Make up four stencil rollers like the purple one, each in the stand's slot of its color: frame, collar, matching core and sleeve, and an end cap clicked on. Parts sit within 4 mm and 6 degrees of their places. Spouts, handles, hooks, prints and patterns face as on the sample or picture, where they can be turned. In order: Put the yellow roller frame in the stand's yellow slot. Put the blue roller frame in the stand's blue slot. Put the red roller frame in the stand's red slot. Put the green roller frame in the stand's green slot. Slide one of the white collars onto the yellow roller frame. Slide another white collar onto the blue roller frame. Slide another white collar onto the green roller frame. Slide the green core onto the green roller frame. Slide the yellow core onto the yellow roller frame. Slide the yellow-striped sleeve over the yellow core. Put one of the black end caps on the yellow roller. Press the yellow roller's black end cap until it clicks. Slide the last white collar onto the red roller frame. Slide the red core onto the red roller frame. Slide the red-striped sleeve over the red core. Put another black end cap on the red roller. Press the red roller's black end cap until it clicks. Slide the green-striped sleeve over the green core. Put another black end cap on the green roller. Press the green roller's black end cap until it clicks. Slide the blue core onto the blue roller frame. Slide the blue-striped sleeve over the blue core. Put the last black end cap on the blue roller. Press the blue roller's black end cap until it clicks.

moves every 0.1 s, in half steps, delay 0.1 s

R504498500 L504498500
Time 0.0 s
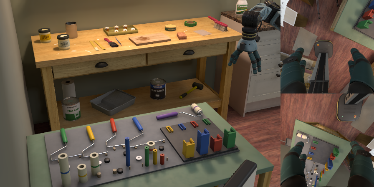C527 R621650613500600500568500427112t519434631i519566631m481566631r481434631e662604677 L663652537500600500432500573112t519566631i519434631m481434631r481566631e726610495

R503498499500498500500
R504498498497490501500
R505498491495474501500e494520506 L503500499
R508496484489454503500e490532505
R508494475484432507500e484548507
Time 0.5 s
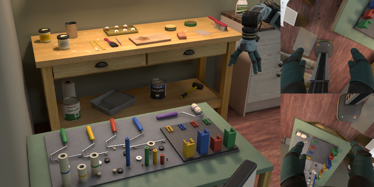C527 R621650612500600499572499431112t519434631i519566631m481566631r481434631e662604677 L663652537500600500432500573112t519566631i519434631m481434631r481566631e726610495

R510492464482410510500e480558507
R514486450481390516500e471564499
R516480438483372525500e461564488
R521470426484356535500e452562476
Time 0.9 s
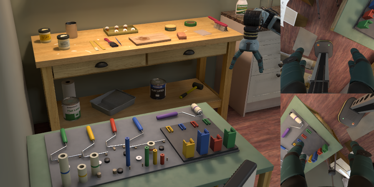C527 R622649607498599489595498470112t519434631i519566631m481566631r481434631e659613678 L663652537500600500432500573112t519566631i519434631m481434631r481566631e726610495

R524460417488344544500e443554466
R529448413493336554500e443538454
R533438415500336563500e441520446
R537432419509338571500e447504440
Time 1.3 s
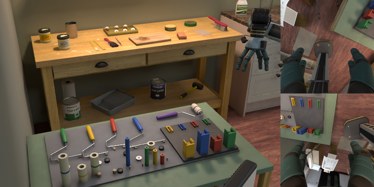C527 R625644594491597476583520552112t519434631i519566631m481566631r481434631e651622673 L663652537500600500432500573112t519566631i519434631m481434631r481566631e726610495

R540428426516348575500e451484442 L504498500e501498503
R541428436523360574500e460468446 Le499500502
R539430447526374574500e471458452
R535434458529390569500e478454459
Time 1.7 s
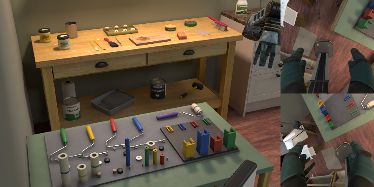C527 R630633581477592469503532595112t519434631i519566631m481566631r481434631e642622663 L663652537500600500432500573112t519566631i519434631m481434631r481566631e726610495

R530446469527414560500e486460468
R524458479522436546500e493468477
R517470487515458533500e497476486
R510482495509476517500
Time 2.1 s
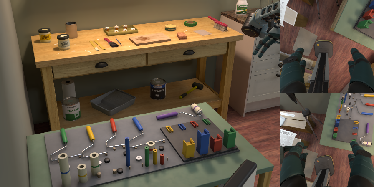C527 R634623575463587467444508583112t519434631i519566631m481566631r481434631e639614657 L663652537500600500432500573112t519566631i519434631m481434631r481566631e726610495

R507492497
hold
hold
hold
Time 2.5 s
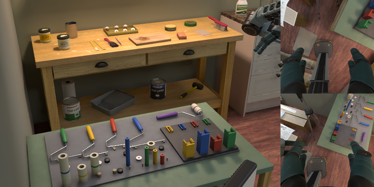C527 R635621574460585466435500576112t519434631i519566631m481566631r481434631e639613656 L663652537500600500432500573112t519566631i519434631m481434631r481566631e726610495

hold
R504498500
R507498500
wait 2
R504498500
hold
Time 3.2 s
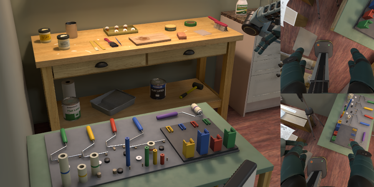C527 R636621574460585466435500576112t519434631i519566631m481566631r481434631e639612656 L663652537500600500432500573112t519566631i519434631m481434631r481566631e726610495

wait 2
B499497501
B498494501
B497489502
B496485503
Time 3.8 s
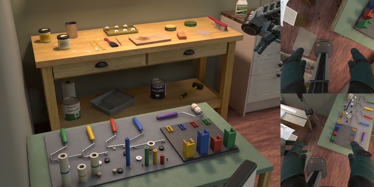C527 R635621575460585466435500576112t519434631i519566631m481566631r481434631e639613657 L662652538500600500431500573112t519566631i519434631m481434631r481566631e725610496

B495481504
B493478505
B492474506
B492470507
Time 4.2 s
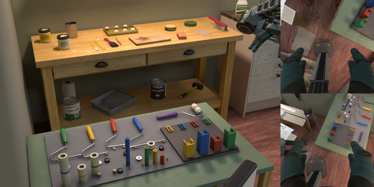C527 R631621582461585465434500575112t519434631i519566631m481566631r481434631e634613663 L659652545500600500430500572112t519566631i519434631m481434631r481566631e723610503

B491466507
B489463508
B488459509
B488456510
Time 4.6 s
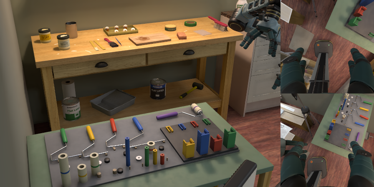C527 R624621592461585464433500574112t519434631i519566631m481566631r481434631e626613673 L653652557500600500429500570112t519566631i519434631m481434631r481566631e718610516

B487453510
B486451511
B486448511
B485446512
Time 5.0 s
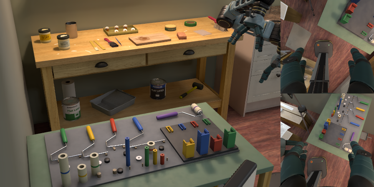C527 R614621607462585463430500572112t519434631i519566631m481566631r481434631e614613688 L644652573500600500427500568112t519566631i519434631m481434631r481566631e711610533

B484443512
B484441513
B484439513
B483438514
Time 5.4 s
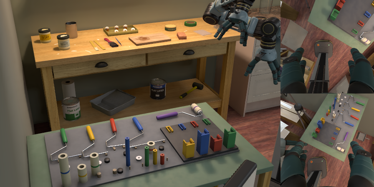C527 R602621625464585462428500569112t519434631i519566631m481566631r481434631e599613705 L633652591500600500424500565112t519566631i519434631m481434631r481566631e701610553

B482437514
B482436514
B482435514
B482435514
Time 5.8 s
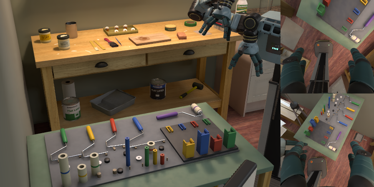C527 R587621644465585460425500566112t519434631i519566631m481566631r481434631e581613723 L619652611500600500422500562112t519566631i519434631m481434631r481566631e689610576

B482435515
B482434515
B482434514
B482435514
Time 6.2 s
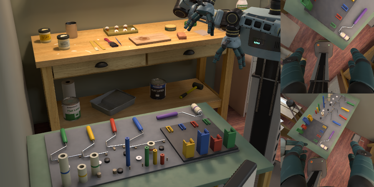C527 R571621662467585459422500563112t519434631i519566631m481566631r481434631e562612741 L605652631500600500419500558112t519566631i519434631m481434631r481566631e676610599

B482436514
B483437514
B483438513
B483440513
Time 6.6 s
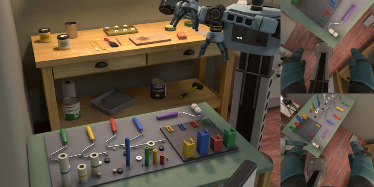C527 R555621680469585457420500559112t519434631i519566631m481566631r481434631e542612758 L590652650500600500417500555112t519566631i519434631m481434631r481566631e662610621

B484441513
B485443513
B485446512
B485449511
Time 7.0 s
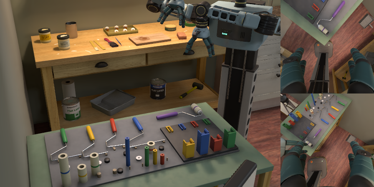C527 R539621695471585456417501556112t519434631i519566631m481566631r481434631e523612773 L575652667500600500414500552112t519566631i519434631m481434631r481566631e649610641

B486451511
B487453510
B488456509
B489460509
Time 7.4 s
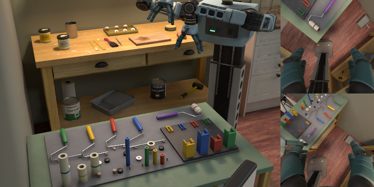C527 R526621708472585455416500554112t519434631i519566631m481566631r481434631e507612785 L563652680500600500413500549112t519566631i519434631m481434631r481566631e637610657

B490463509
B490467507
B491470506
B493474506
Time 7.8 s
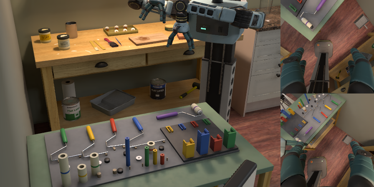C527 R516621716473585455414501552112t519434631i519566631m481566631r481434631e494612794 L554652690500600500412500547112t519566631i519434631m481434631r481566631e628610669

B494478505
B495482504
B496485503
B497489502
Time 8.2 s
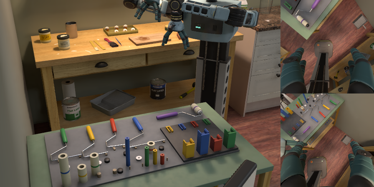C527 R510621721474585454414501550112t519434631i519566631m481566631r481434631e487612799 L548652696500600500411500546112t519566631i519434631m481434631r481566631e622610676

B498494501
hold
B503497501
B509492503
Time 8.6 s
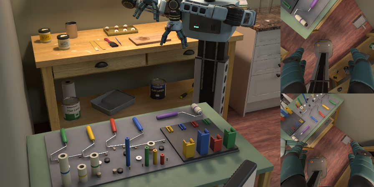C527 R509621723474585454413501550112t519434631i519566631m481566631r481434631e484612801 L546652697500600500411500546112t519566631i519434631m481434631r481566631e620610679

B515487505
R491502499500500500500 B520482506
B526477507
B532472509
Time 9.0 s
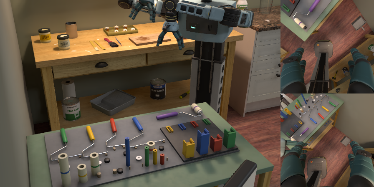C527 R501621718474585454413500549112t519434631i519566631m481566631r481434631e477613797 L539652693500600500410500544112t519566631i519434631m481434631r481566631e614610676

B536468511
B540464512
B544461513
B548459513
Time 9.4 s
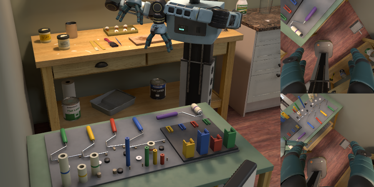C527 R483621706476585453411500546112t519434631i519566631m481566631r481434631e458612785 L522652683500600500409500541112t519566631i519434631m481434631r481566631e598610669

R502500501 B550456514
B553454515
B554453516
B555453516
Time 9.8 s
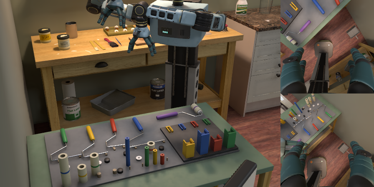C527 R459621690478585452409500542112t519434631i519566631m481566631r481434631e431612768 L499652668500600500407500537112t519566631i519434631m481434631r481566631e577610658

B555452516
B554453515
B553454515
B551455515
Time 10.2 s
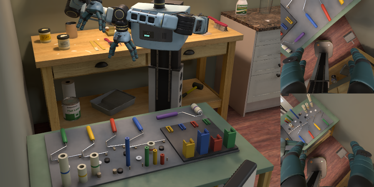C527 R435621671480585451407500538112t519434631i519566631m481566631r481434631e403612747 L476652651500600500406500533112t519566631i519434631m481434631r481566631e554610644

B549457514
B546460513
B542463512
B538467511
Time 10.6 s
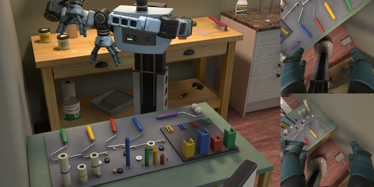C527 R414621653482585450406500534112t519434631i519566631m481566631r481434631e379612728 L456652635500600500404500529112t519566631i519434631m481434631r481566631e534610631

B533471510
B528475508
B523480507
B518485505
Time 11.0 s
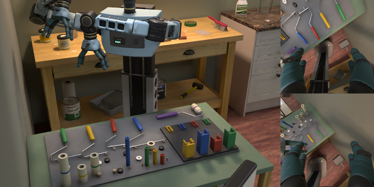C527 R401621641484585450405500531112t519434631i519566631m481566631r481434631e362612714 L443652624500600500404500526112t519566631i519434631m481434631r481566631e520610622

B511490503
B505495501
hold
hold
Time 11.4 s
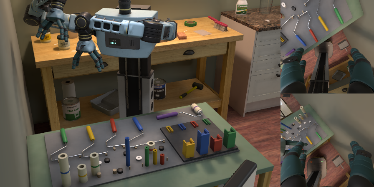C527 R396621637484585450405500530112t519434631i519566631m481566631r481434631e356612709 L439652620500600500403500525112t519566631i519434631m481434631r481566631e515610618

hold
hold
hold
hold
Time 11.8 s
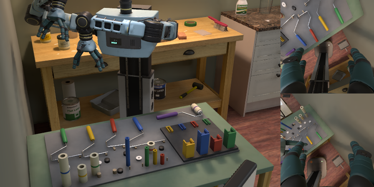C527 R397621638484585450405500531112t519434631i519566631m481566631r481434631e356612709 L439652621500600500403500526112t519566631i519434631m481434631r481566631e515610618

hold
hold
Rt500508500i500492500m500492500r500508500 L505512487500492500500t500492500i500508500m500508500r500492500
Rt500512500i500488500m500488500r500512500 L505528468500484500500t500488500i500512500m500512500r500488500
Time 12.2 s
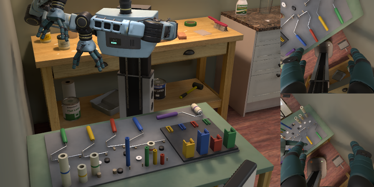C527 R397621638484585450405500531112t519434631i519566631m481566631r481434631e356612709 L439652621500600500403500525112t519566631i519434631m481434631r481566631e515610618

Rt500511500i500489500m500489500r500511500 L506550443499472502500t500488500i500512500m500512500r500488500
Rt500511499i500489499m500489499r500511499 L509566424499462502500t500489500i500511500m500511500r500489500
Rt500511500i500489500m500489500r500511500 L511580408498454503500t500489500i500511500m500511500r500489500
Rt500511500i500489500m500489500r500511500 L511584404498450503500t500489500i500511500m500511500r500489500
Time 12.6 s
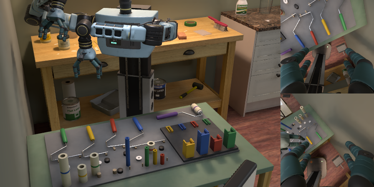C527 R397621638484585450405500531086t519449631i519552631m481552631r481448631e356612709 L440660611500600500400500509086t519551631i519448631m481448631r481552631e516613617

Rt500512500i500488500m500488500r500512500 L512588402498450503500t500489500i500511500m500511500r500489500
Rt500512500i500489500m500489500r500511500 L511588404498452503500t500489500i500511500m500511500r500489500
Rt500512500i500489500m500489500r500511500 L510590413498456503500t500489500i500511500m500511500r500489500
Rt500511500i500488500m500488500r500512500 L509586426498462503500t500488500i500511500m500511500r500489500
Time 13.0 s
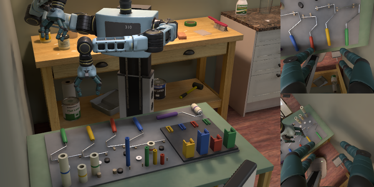C527 R397621638484585450405500531059t519464631i519539631m481539631r481461631e356612709 L441675595499600500402499481060t519537631i519461631m481461631r481539631e516620616

Rt500505500i500489500m500489500r500511500 L508576451499474502500t500495500i500512500m500512500r500488500
Rt500504500i500495500m500495500r500505500 L505562473497484501500t500494500i500505500m500505500r500495500
Rt500503499i500496499m500496499r500504499 L504540489i500506500m500506500r500494500
Rt500510498i500488497m500488497r500512497 Lt500495499i500505499m500505499r500495499
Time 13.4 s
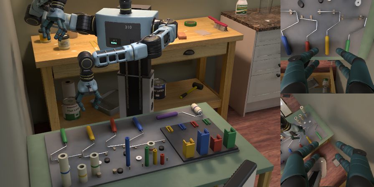C527 R397621638484585450405500531041t519472631i519529631m481529631r481471631e356612709 L442687587498600500406498467041t519528631i519471632m481471632r481529632e514627616

Rt500503499i500494499m500494499r500506499 Lt500490497i500515496m500515496r500485496
Rt500498500i500501500m500501500r500499500 Lt500499500i500502500m500501500r500498500
Rt500496501
Rt500497501i500504501m500504501r500496501 Lt500505501
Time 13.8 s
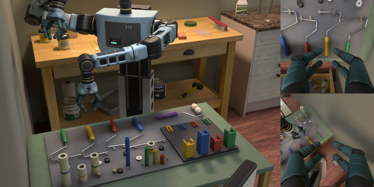C527 R397621638484585450405500531032t519475630i519524630m481524630r481476630e356612709 L442689586498600499406498466027t519522630i519479630m481479630r481521630e514628616

hold
Lt500501500i500498500m500499500r500502500
L504498505
hold
hold
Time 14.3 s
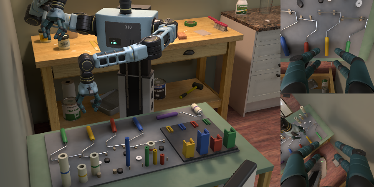C527 R397621638484585450405500531037t519473631i519527631m481527631r481473631e356612709 L442689586498600499406498467035t519526631i519475631m481475631r481525631e514628616

L503498502
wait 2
R503502502 L503502502
R503514502e500514500 L503512502e499514502
R503530502e500532500 L503528502e499532502
R502546501e501550498 L503546502e497550501
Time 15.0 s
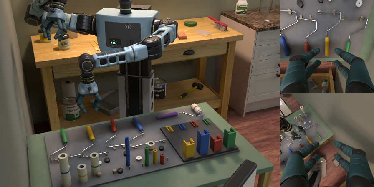C527 R397622638484585450405500531037t519473631i519527631m481527631r481473631e356613709 L442689586498600499406498467035t519526631i519474631m481475631r481526631e514628616

R502560501e500560500 L502562501e497560501
R502568501e499564502 L502570501e497566501
R503564502e499562502 L503566502e497562501
R503560502e500560500 L503558502e499560502
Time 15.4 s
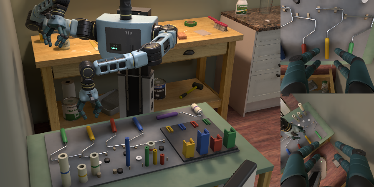C527 R397631638484585450405500531037t519473631i519527631m481527631r481473631e356622709 L442699586498600499406498466035t519526631i519474631m481475631r481526631e514637616

R503558502e500560500 L503556502e499560502
R503558502e501560498 L503556502e497560501
R503556502e499560497 L502558501e497560501
R503550502e500554496 L502550501e497556501
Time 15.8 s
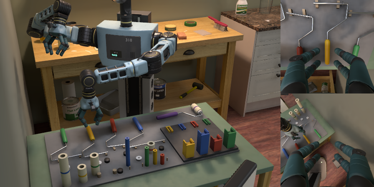C527 R397641638484585450405500531037t519473631i519527631m481527631r481473631e356632710 L442709586498600499406498466035t519526631i519474631m481475631r481526631e514647616

R503536502e501546494 L502538501e499546502
R503520502
hold
hold
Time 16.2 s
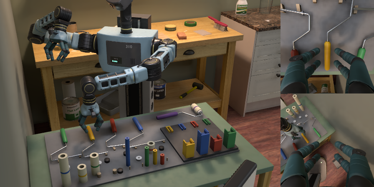C527 R397648638484585450405500531037t519473631i519527631m481527631r481473631e356640709 L442716586498600499406498466035t519526631i519474631m481475631r481526631e514655616

hold
L502512501
L500526500
L499540497
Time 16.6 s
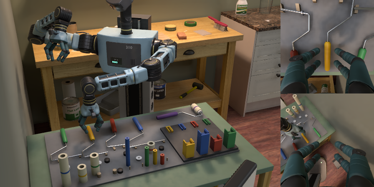C527 R397648638484585450405500531037t519473631i519527631m481527631r481473631e356640709 L442717586498600499406498466035t519526631i519474631m481475631r481526631e514655616

L499546497
L500544500
L502540501501500503500
L503530502
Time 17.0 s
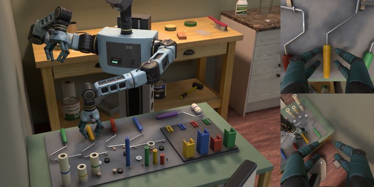C527 R397649638484585450405500531037t519473631i519527631m481527631r481473631e356640709 L442724586498600499406498467035t519526631i519474631m481475631r481526631e513658617

L503522502
hold
hold
hold
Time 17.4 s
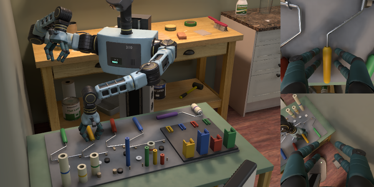C527 R397648638484585450405500531037t519473631i519527631m481527631r481473631e356640709 L442728586497600499406497466035t519526631i519474631m481475631r481526631e513661617

L502502501
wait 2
Lt500495500i500506500m500505500r500495500
Li500510500
Lt500495500i500505500r500495500
Lt500495500i500506500m500505500r500495500
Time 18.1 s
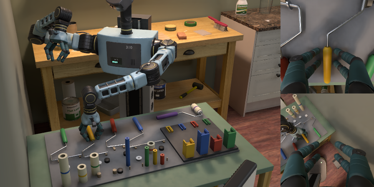C527 R397648638484585450405500531037t519473631i519527631m481527631r481473631e356640709 L442728586498600499406498466030t519522631i519475631m481477631r481523631e513661617

Lt500495500i500506499m500505500r500495500
Lm500505500
Lr500497500
Lt500501500m500500499r500499500
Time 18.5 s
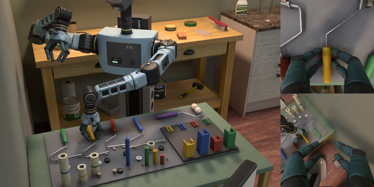C527 R397648638484585450405500531037t519473631i519527631m481527631r481473631e356640709 L442727586498600499406498466025t519517631i519476632m481481631r481518631e512661617

Lt500501500
hold
Lt500495499i500508498m500508498r500492498
Lt500487495i500520493m500519493r500481492
Lt500481492i500529487m500529487r500472486
Lt500484493i500524490m500527488
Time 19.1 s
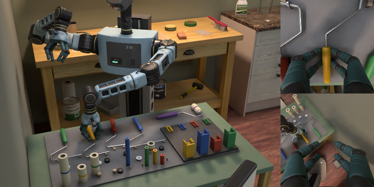C527 R397649638484585450405500531037t519473631i519527631m481527631r481473631e356640709 L442728586498600499406498466018t519515631i519480630m481482631r481515631e512661617

Lt500487494i500520491m500525489r500478489
Lt500489495i500518493m500523490r500480491
L502490501t500490496i500517494m500522491r500481492
L504472500500498500500i500516494m500521492r500482492
L514452499499488502500
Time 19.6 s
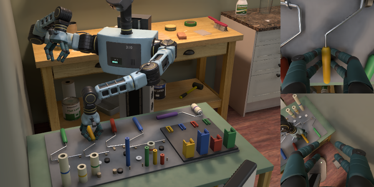C527 R397649638484585450405500531037t519473631i519527631m481527631r481473631e356640709 L442728586497600500406497467016t519514630i519481630m481482631r481515631e513661617

L532442498498474503500t500490496
L547442496499462506500t500491496r500482492
L555450494499454509500i500515495m500520492r500483493
L558458493500452512500
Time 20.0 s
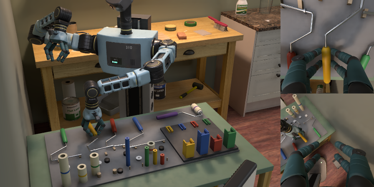C527 R397649638484585450405500530037t519473631i519527631m481527631r481473631e356640709 L445720585496600498410495456016t519514630i519481630m481482631r481515631e519656615

L558464493502450513500m500521491r500482492
L558468493502452515500t500490496i500516494m500522490r500481491
L558470493502452515500
L558470493502452515500
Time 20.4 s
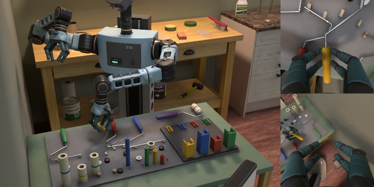C527 R397649638484585450405500530037t519473631i519527631m481527631r481473631e356640709 L454713584489599496427489433017t519514630i519481630m481482631r481515631e532653612

L557472495504452516500
L555472494503454518500
L558474493505454519500
L556472492505454519500
